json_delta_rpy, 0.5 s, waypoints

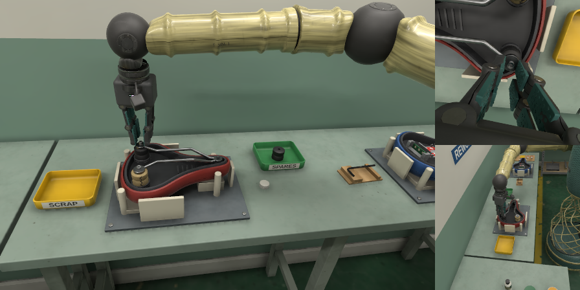R 714 360 125, 5 -1 -100, 31 95 1, 19. Camera 87 383 511, 78 -27 -56, -30 -95 5

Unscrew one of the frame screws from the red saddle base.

{"arm": {"position": {"x": -10.6, "y": -8.7, "z": 0.1}, "rotation": {"roll": -0.7, "pitch": 0.2, "yaw": -58.0}}}
